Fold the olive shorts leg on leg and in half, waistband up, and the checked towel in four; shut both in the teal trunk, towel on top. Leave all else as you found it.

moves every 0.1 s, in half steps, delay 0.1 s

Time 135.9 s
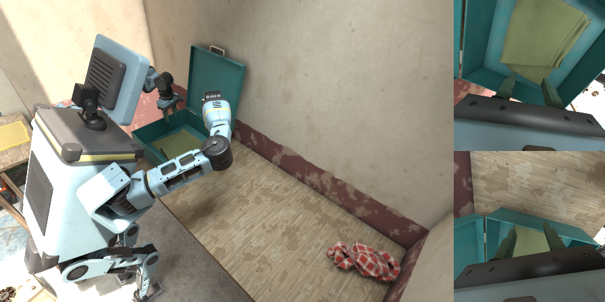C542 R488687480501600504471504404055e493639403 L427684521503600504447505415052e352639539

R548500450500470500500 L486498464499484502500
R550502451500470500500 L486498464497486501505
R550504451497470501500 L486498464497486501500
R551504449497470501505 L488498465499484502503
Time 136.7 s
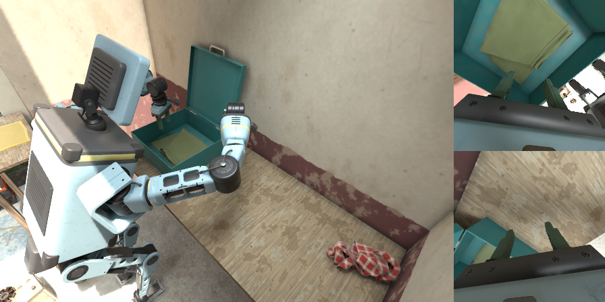C542 R511688458499600502517502401063e500644383 L421684505501600502468503405060e353637539

R556508449498472499500 L488498465497484501500
R556512449498472499500 L488498465497486501503
R558512449498472499500 L486498464499486502500
R557512448498472499503 L486498464499486502500
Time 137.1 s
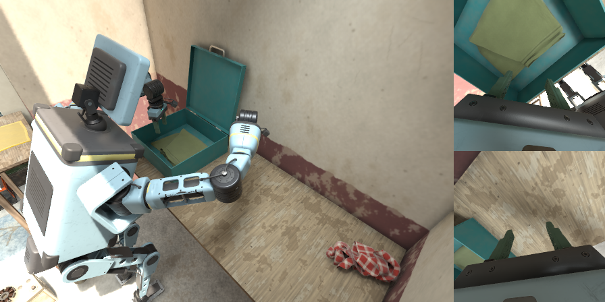C542 R523690447500600501538501408067e501645374 L418683497501600501479501402068e353635538

R557512448498470499500 L486498464497484501500
R555512451498472499500 L487500467498486499500
R534506469500484500500 L493500480500492500500
L497500494499498502503
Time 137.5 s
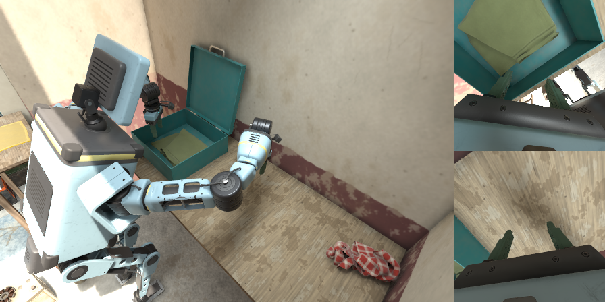C542 R535693436500600500556500417070e501648368 L416683490500600501490501401068e355633537

R502500501 L499500502
hold
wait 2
B500499500
L500500500 B501496499
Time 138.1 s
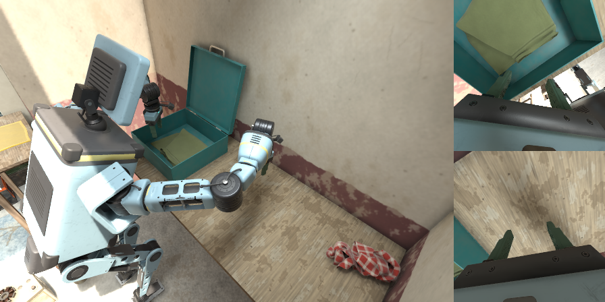C542 R536693436500600500557500417070e501648368 L416683490500600500490500401071e355633536

B502493498
B503489496
B504485495
B505481495
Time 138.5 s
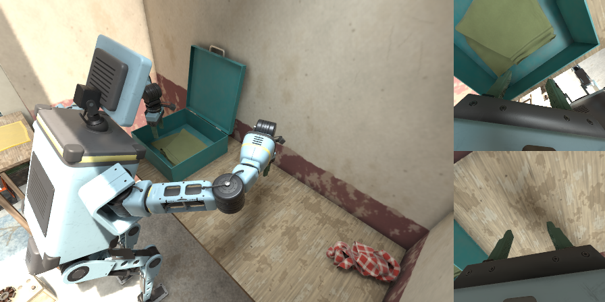C542 R538693434500600500556500417070e504648366 L419683488500600500489500401071e359633535

B506478494
B507475492
B507473491
B508470491
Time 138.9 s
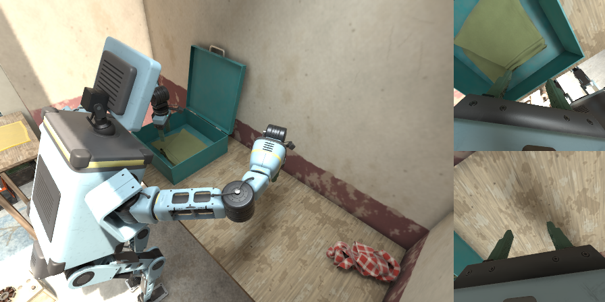C542 R547693425500600500554500416070e511648358 L429683482500600500487500401071e370633530

B508467491
B509466490
B509464489
B509463489
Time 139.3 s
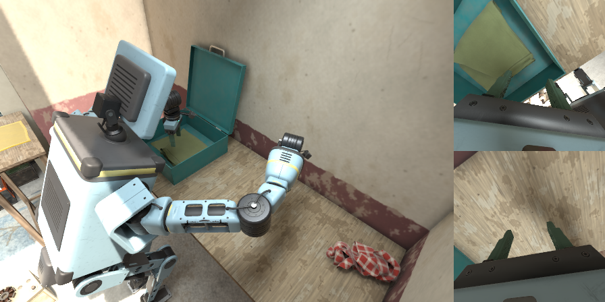C542 R560693412500600500552500415070e522648346 L443683472500600500485500401071e386633522

B510462489
B510462488
B510462488
B510462489
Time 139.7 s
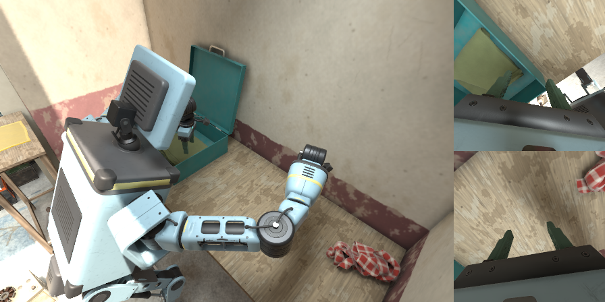C542 R573693398500600500549500413070e535648331 L458683462500600500482500402071e405633512

B510463489
B509464489
B508466490
B508468490
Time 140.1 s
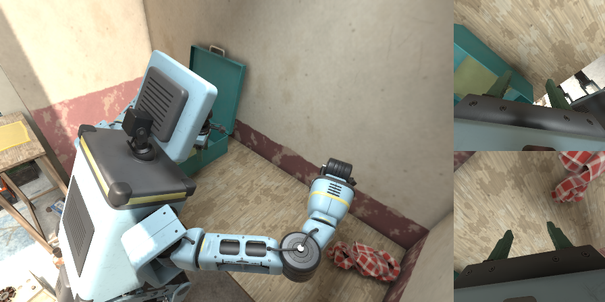C542 R589693380500600500546500411070e546648316 L477683448500600500478500403071e423633502

B508470491
B508472492
B507475493
B505478493
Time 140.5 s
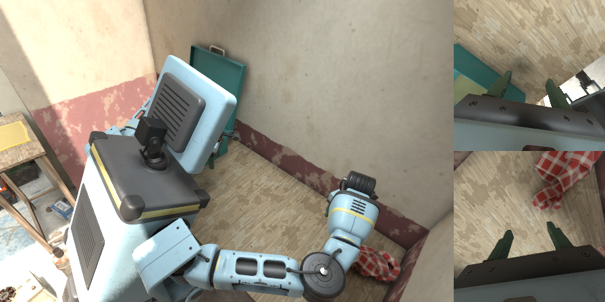C542 R600693366500600500543500410070e556648304 L490683437500600500475500403071e437633493

B504482494
B504485495
B503489497
B502492498
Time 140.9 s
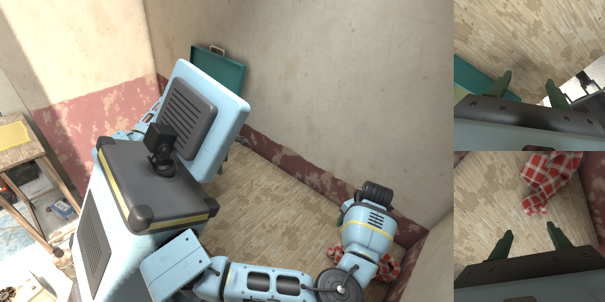C542 R607693357500600500542500409070e561648296 L498683430500600500473500404071e446633487

hold
hold
hold
hold
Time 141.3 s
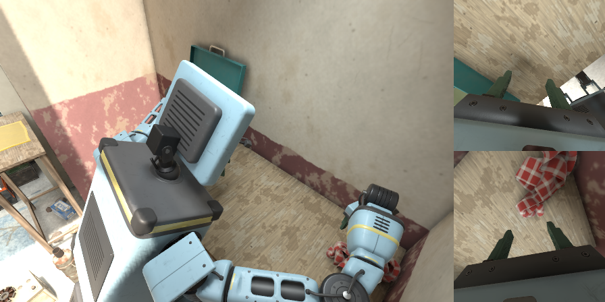C542 R609693355500600500541500409070e563648294 L500683429500600500473500404071e448633485

hold
R500500500500502500497
R498502503501508498500
R498506508502514497500
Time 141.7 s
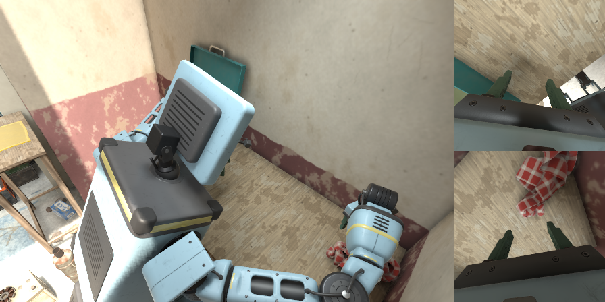C542 R608693355500600500541500409067e563648294 L500683429500600500473500404071e448633485

R499508506501518494500
R499508506501520494497
R498508508502520497500
R498508508502518497500
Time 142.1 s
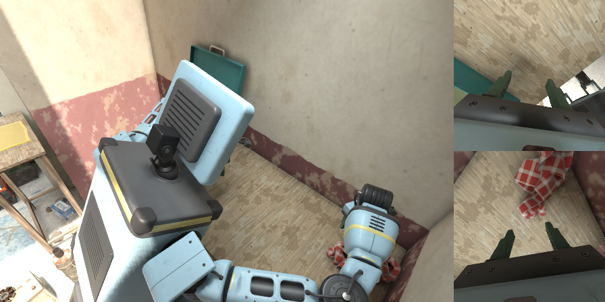C542 R608694357503600501531500405064e562649293 L500683429500600500473500404071e448633485

R498508508500518496500
R498508508500518496495
R497512510501524494500
R497516512501532491497
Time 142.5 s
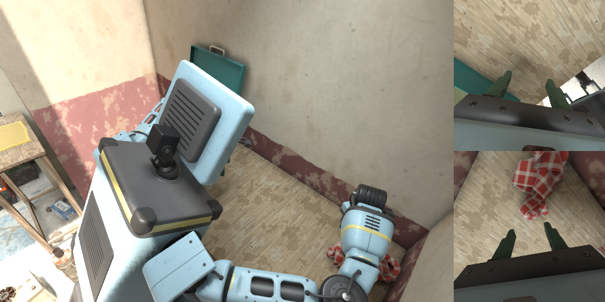C542 R607696358506600501517500401059e563649293 L500683429500600500473500404071e448633485

R497520512499534490500
R497520512499532490497
R496520511501530491500
R497522510500530493497
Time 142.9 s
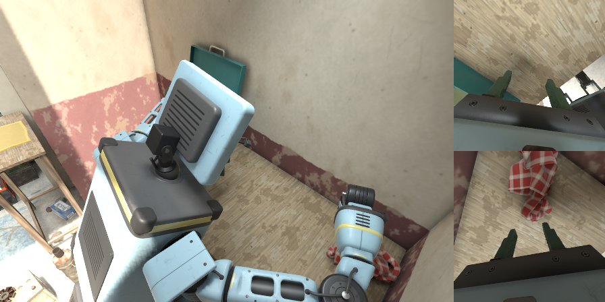C542 R607700361514599498491500400053e563650294 L500683429500600500473500404071e448633485

R497522510498530492500
R497522510498530492500
R498524508498528492500
R497526505497528494496
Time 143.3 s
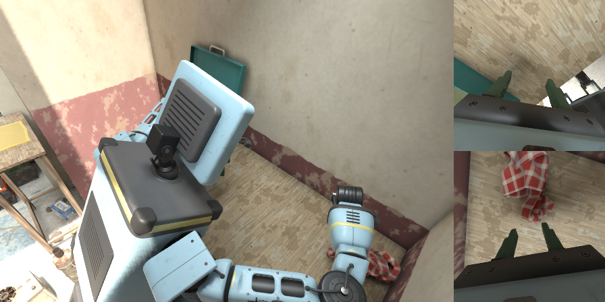C542 R606705363520598494468500405050e563652296 L500683429500600500473500404071e448633485

R496526507497526494500e503500518
R498526508497524494500
R499526506495524492500
R498530503494524494497
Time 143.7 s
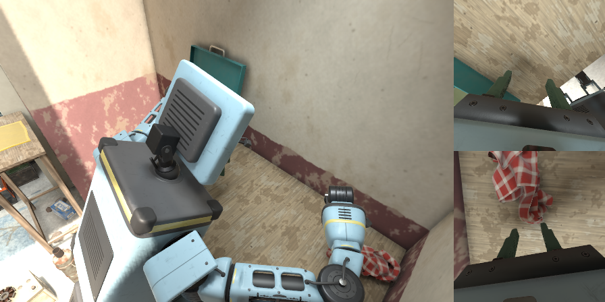C542 R605710365523597487450501413046e564653300 L500683429500600500473500404071e448633485

R498532503496524495500
R498532503496522495500
R498534503496520495500
R498532503496518495500
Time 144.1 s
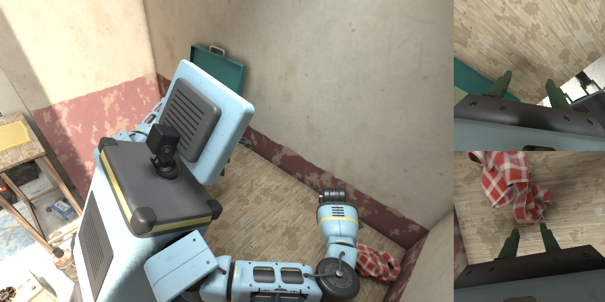C542 R605717366524595479435500424043e565656305 L500683429500600500473500404071e448633485

R497520501498512499500
R500504500500504500500
R500500500
hold
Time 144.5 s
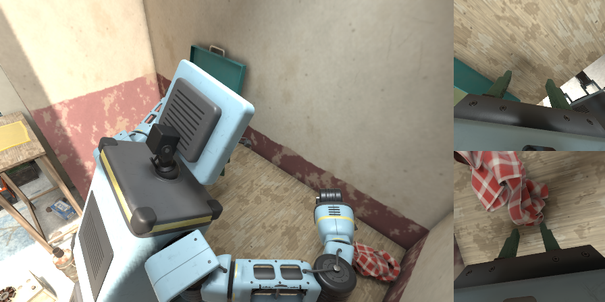C542 R604721366524594476428500430043e565658308 L500683429500600500473500404071e448633485

hold
hold
R499508497492500493500
R500518496486500485500
R502522497485500486500
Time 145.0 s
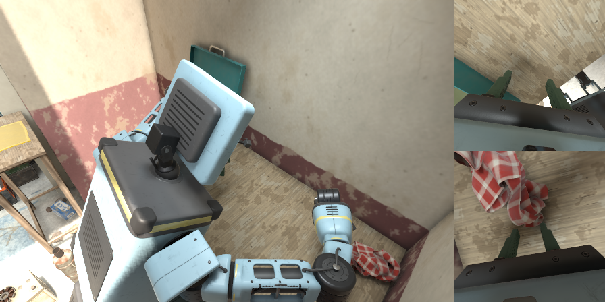C542 R604723366527592472429500430043e565658308 L500683429500600500473500404071e448633485

R504522493489500491500
R507522492
R508524491
R511524490
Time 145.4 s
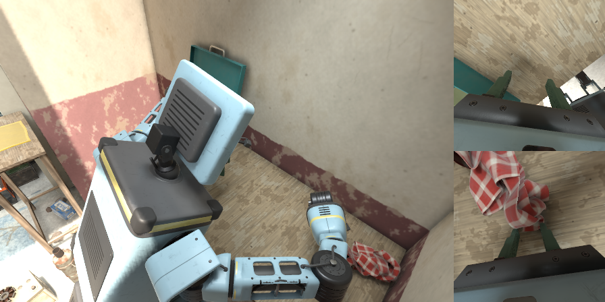C542 R605728364532588467429500430043e565660311 L500683429500600500473500404071e448633485

R509524489
R507516492500500500497
hold
hold
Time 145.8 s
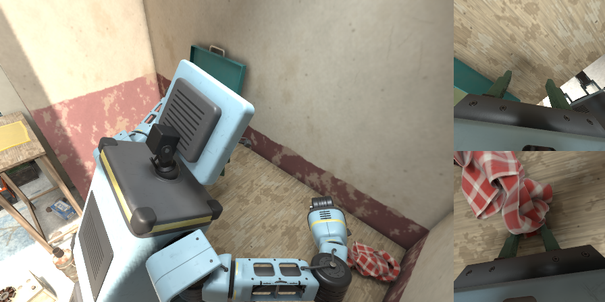C542 R607732362532588467429500430040e565662311 L500683429500600500473500404071e448633485

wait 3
R500502500
R500506500500500500503
hold
R500506500500500500497
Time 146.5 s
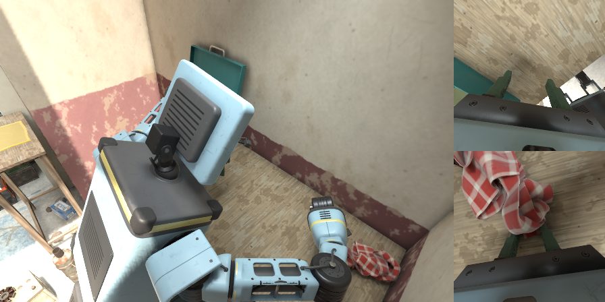C542 R607732362533588467429500430043e565662311 L499683429500600500473500404071e448633485

hold
hold
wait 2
R498506499500500500496
R497506498500500500490
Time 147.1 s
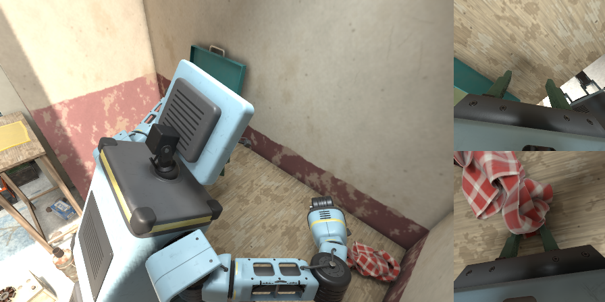C542 R607732362533588466429500430040e565662311 L499683429500600500473500404071e448633485

R497506498
R498506496503500499494
hold
R498506496500500500494
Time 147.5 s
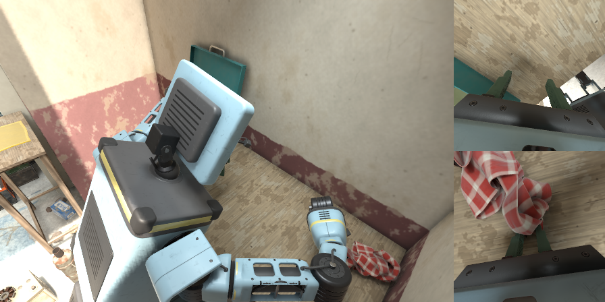C542 R607732362533588466429500430024e565662310 L499683429500600500473500404071e448633485

R496506495
R496506495500500500495
hold
R498506496500500500493
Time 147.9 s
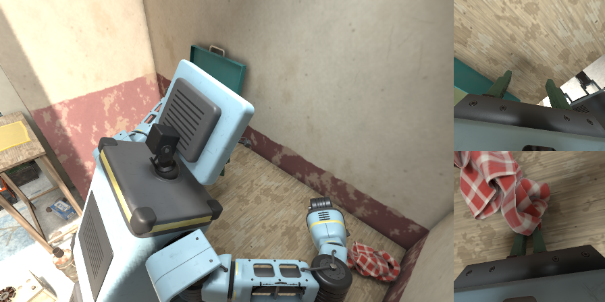C542 R606732362533588466429500430014e565662309 L500683429500600500473500404071e448633485

R496506495499500502493
R494506494501500503495
hold
hold
